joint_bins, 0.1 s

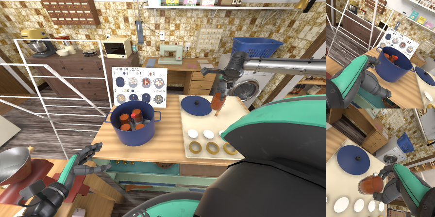R joints 57 114 -63 125 57 -74 70, 315 -549 266, -15 -15 -98, 65 -76 2, 50, tips 15 13 124, 24 79 125, 6 78 126, -10 42 56, -22 41 51. L joints -25 25 -8 134 46 -39 43, 356 57 174, 13 -87 -47, -99 -14 -1, 90, tips 15 6 124, 21 -99 126, 4 -100 125, -12 -100 122, -28 -100 105. Torso joints 394. Base. Head -32 42. Camera 77 -44 598, 62 -39 -68, -52 -85 1

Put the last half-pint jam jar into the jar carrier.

126 112 136 130 124 115 130 94 128 128 128 128 128 128 128 128 128 128 128 128 128 128 128 128 128 128 128 128 128 128 239 128 128 128 128 128 128 128 128 128 128 128 128 128 128 128 128 128 128 128 128 128
